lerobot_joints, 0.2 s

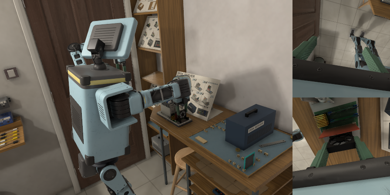R joints 99 7 -108 65 -83 73 147, 532 -29 89, 1 0 -100, 100 1 1, 59. L joints 13 118 11 119 121 -88 31, 312 410 348, 0 0 -100, 0 -100 0, 110. Torso joints 508. Base. Camera -308 -1102 791, 43 81 -39, 85 -51 -12
{"right_j1.pos": 99.4, "right_j2.pos": 6.8, "right_j3.pos": -107.8, "right_j4.pos": 65.4, "right_j5.pos": -83.1, "right_j6.pos": 73.3, "right_j7.pos": 147.3, "right_grip.pos": 53, "left_j1.pos": 12.7, "left_j2.pos": 117.6, "left_j3.pos": 11.0, "left_j4.pos": 119.1, "left_j5.pos": 120.7, "left_j6.pos": -88.0, "left_j7.pos": 30.6, "left_grip.pos": 100, "t1.pos": 508.5, "forward.pos": 0.0, "left.pos": 0.0, "turn_left.pos": 0.0}

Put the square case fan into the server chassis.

{"right_j1.pos": 98.5, "right_j2.pos": 6.4, "right_j3.pos": -108.0, "right_j4.pos": 64.4, "right_j5.pos": -83.4, "right_j6.pos": 72.8, "right_j7.pos": 146.9, "right_grip.pos": 45, "left_j1.pos": 12.4, "left_j2.pos": 117.7, "left_j3.pos": 11.1, "left_j4.pos": 118.9, "left_j5.pos": 120.7, "left_j6.pos": -87.9, "left_j7.pos": 30.5, "left_grip.pos": 100, "t1.pos": 508.4, "forward.pos": 0.1, "left.pos": 0.0, "turn_left.pos": 0.0}
